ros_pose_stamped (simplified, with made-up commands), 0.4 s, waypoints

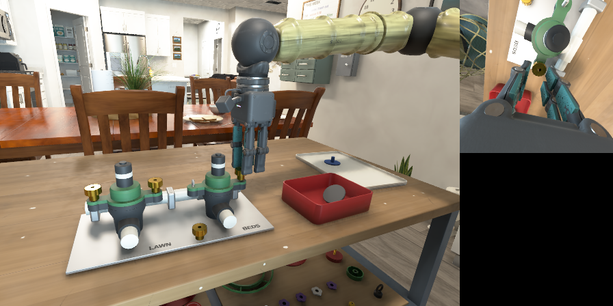R 624 103 920, 0 0 -100, 99 -13 0, 31. Camera 221 424 1105, 79 -53 -31, -55 -83 4
pose: {position: {x: 0.6241, y: 0.1033, z: 0.9204}, orientation: {x: -0.752, y: -0.660, z: 0.002, w: 0.001}}
gripper: {position: 0.0305}

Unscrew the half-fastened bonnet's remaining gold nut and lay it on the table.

pose: {position: {x: 0.6139, y: 0.1093, z: 0.9198}, orientation: {x: -0.949, y: -0.314, z: 0.001, w: 0.001}}
